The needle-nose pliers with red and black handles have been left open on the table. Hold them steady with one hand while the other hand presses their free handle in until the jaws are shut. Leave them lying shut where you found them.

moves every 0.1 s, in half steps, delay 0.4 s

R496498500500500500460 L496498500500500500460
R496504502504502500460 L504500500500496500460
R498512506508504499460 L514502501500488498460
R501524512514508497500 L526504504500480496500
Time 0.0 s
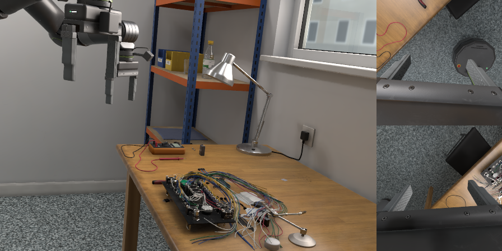C512 R457521437500600500544500590110e388493435 L452552560500600500456500410110e392501602

R503530518518512497500 L538506506500472496500
R503532522522514497460 L542508505500470496460
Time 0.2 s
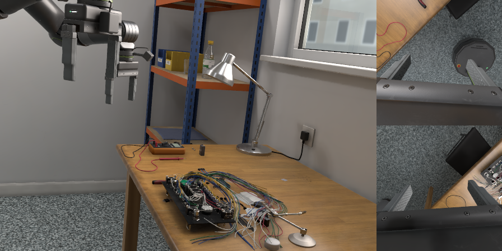C512 R457521438500600500544500590110e388493435 L452552560500600500457500410110e392501602

R503532522522516497460 L544508505500470494469
R501530522524518500460 L544506507500468494500
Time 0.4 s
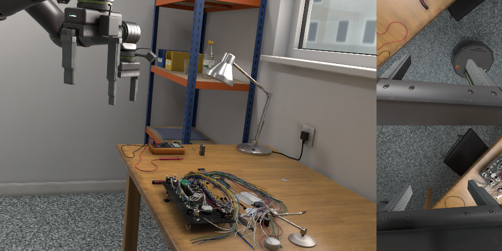C512 R457523439501600504546496589105e388494435 L454553560500600500462500408102e393502601

R498526524524516500460 L542506507500468496500
R499526522524516500460 L542508507500468496500
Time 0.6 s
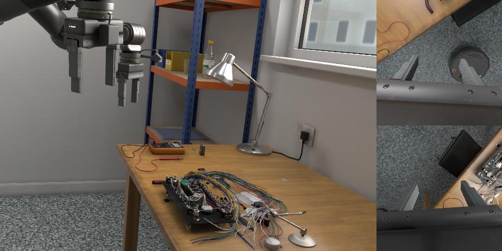C512 R458527441502599512550489586076e387495434 L459554561502600500473500404073e394503599

R501524522524518502460 L542508507500468494500
R501522522524520502460 L542508507500468494500
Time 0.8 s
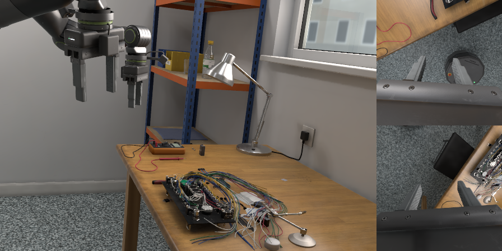C512 R458531444503598520555482581070e386497433 L464555561503600501484501401049e397505597

R499520522524520502470 L542508507500470494500
R497518520524520504500 L540506507500472494500
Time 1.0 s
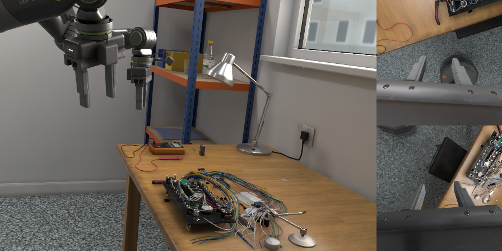C512 R459534446505596529560474576049e385499432 L469556562504600501496501400049e399506594

R497516518524518506500 L538506506500472496500
R499512514520516503500 L532504506500476496500
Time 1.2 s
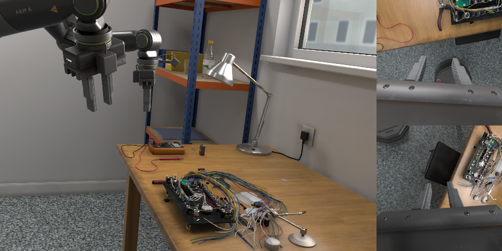C512 R459537449506593537566468568030e384500431 L474557563506600502509501400049e402507591

R499508510514512503500 L522502503500482496500
R495504508508506501500 L512500501500490498500
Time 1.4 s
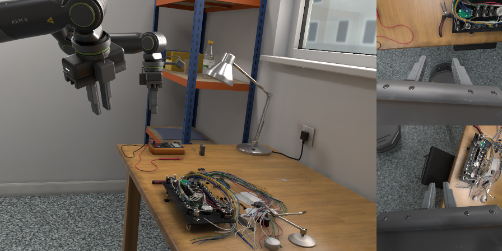C512 R460539451508589545571463560007e382502430 L479558564508600502520501402049e405507588

R496498504504502500500 L502498500500496498500
hold
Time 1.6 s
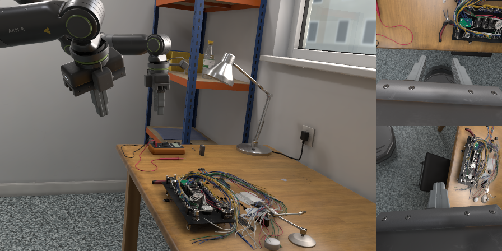C512 R460541453510585552576460551000e381504430 L484559565508600503530500405049e408508585

hold
R494498498 L496498498500500500500
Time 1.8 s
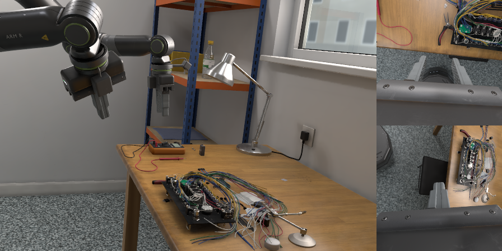C512 R460542454511583555578459546000e381505429 L486560565509599504536500407049e409508584

hold
hold
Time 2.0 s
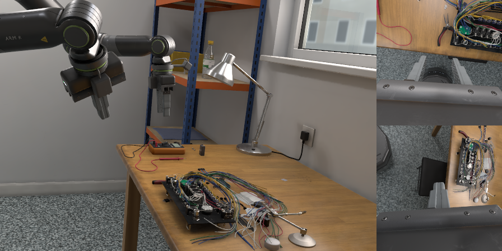C512 R460542455511582556579458546000e380505429 L486560565510599504537500407049e410508583

R496498500 L496494498
L494494498
hold
